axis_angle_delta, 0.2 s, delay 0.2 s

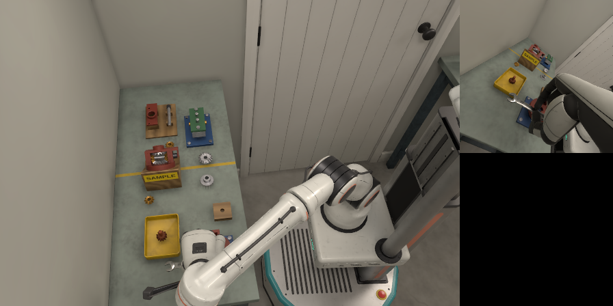R 582 260 135, 0 -3 -100, 4 -100 3, 0, tips 23 53 155, 26 80 157, 9 64 89, -14 61 79, -32 59 72. Base. Camera 503 617 1147, -2 -59 -81, -100 4 0

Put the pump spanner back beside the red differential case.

position: 0.6 4.4 -8.6; rotation: 0.54 -0.10 0.83 0.7; gripper: 0.1; thumb: 0.0 0.6 -0.3; index: 0.1 -0.6 -0.3; middle: 0.0 -0.1 0.0; ring: 0.0 0.0 0.0; little: 0.1 0.0 0.0
base: 0.0 0.0 0.0
